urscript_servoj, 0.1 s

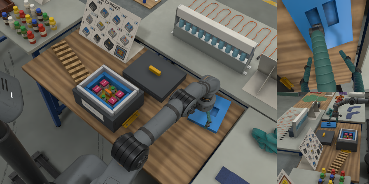R joints -11 14 85 36 -18 67 -53, 734 8 39, 4 0 -100, 54 -84 3, 127. Torso joints 813. Base. Camera -89 -248 1345, 45 38 -81, 65 -76 2
servoj([-0.1946, 0.2381, 1.4781, 0.6245, -0.3216, 1.1701, -0.9311])
rq_move(2)
set_torso([0.813])
set_base([0.000, 0.000, 0.0000])

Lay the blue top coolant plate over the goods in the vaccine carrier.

servoj([-0.1997, 0.2459, 1.4838, 0.6307, -0.3134, 1.1467, -0.9283])
set_base([0.000, 0.000, -0.0001])
